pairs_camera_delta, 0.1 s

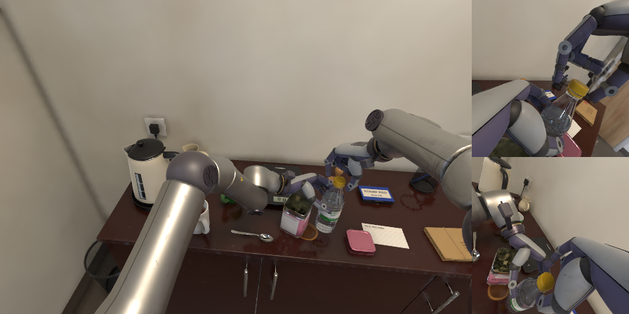R 298 63 745, 0 78 63, -43 -57 70, 29, tips 17 16 137, 26 85 138, 6 36 98, -11 31 88. L 294 138 801, 75 66 -10, -55 53 -64, 51, tips 16 -18 136, 26 -85 138, 6 -85 137, -15 -82 134. Camera 726, 0 -78 -62

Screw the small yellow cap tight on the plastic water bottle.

R: position x=+0 y=+0 z=+0 rotation rx=+0.0 ry=+0.1 rz=-0.1 grip=-1 thumb thumb_x=+0 thumb_y=+0 thumb_z=+0 index index_x=+1 index_y=+0 index_z=+0 middle middle_x=+0 middle_y=+0 middle_z=-1 ring ring_x=+0 ring_y=+0 ring_z=+0 | L: position x=+0 y=+7 z=+5 rotation rx=-0.1 ry=-0.4 rz=+0.4 grip=-15 thumb thumb_x=-6 thumb_y=-26 thumb_z=-6 index index_x=+1 index_y=+15 index_z=-2 middle middle_x=+0 middle_y=+10 middle_z=-3 ring ring_x=-2 ring_y=+3 ring_z=+0
